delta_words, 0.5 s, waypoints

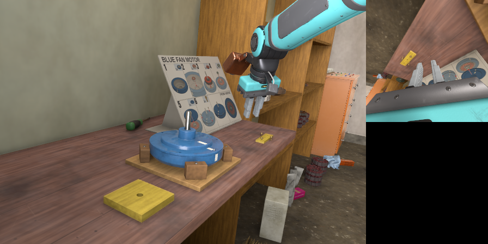R 225 184 856, -1 93 37, -94 12 -32, 22. Camera 297, 2 26 97, 100 -7 0

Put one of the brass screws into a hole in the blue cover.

R right 65 down 57 away 56 tipnear 6 ccw 15 tipright 6
